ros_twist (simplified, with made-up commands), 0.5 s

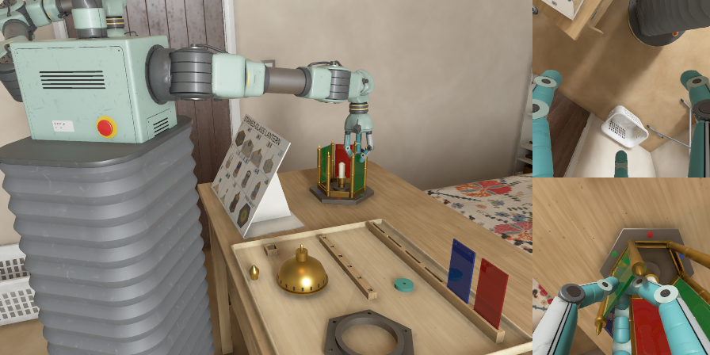R 549 -549 923, -5 -3 -100, 49 87 -5, 2, tips 0 -11 146, 7 5 145, -6 4 146. L 409 189 1204, 0 0 -100, -98 -22 0, 142, tips 0 82 147, 71 -41 147, -71 -41 147. Base. Camera -814 -596 1371, 90 24 -35, 24 -97 -4

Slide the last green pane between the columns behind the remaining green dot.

right_twist: {linear: {x: 0.000, y: 0.000, z: 0.000}, angular: {x: 0.00, y: 0.00, z: 0.00}}
right_gripper: {position: 0.007}
right_thumb: {thumb_x: 0.000, thumb_y: -0.011, thumb_z: 0.002}
right_index: {index_x: 0.010, index_y: 0.007, index_z: 0.002}
right_middle: {middle_x: -0.011, middle_y: 0.007, middle_z: 0.002}
left_twist: {linear: {x: 0.001, y: 0.000, z: 0.000}, angular: {x: 0.00, y: 0.00, z: 0.00}}
left_gripper: {position: 0.142}
left_thumb: {thumb_x: 0.000, thumb_y: 0.000, thumb_z: 0.000}
left_index: {index_x: 0.000, index_y: 0.000, index_z: 0.000}
left_middle: {middle_x: 0.000, middle_y: 0.000, middle_z: 0.000}
cmd_vel: {linear: {x: 0.000, y: 0.000}, angular: {z: 0.000}}
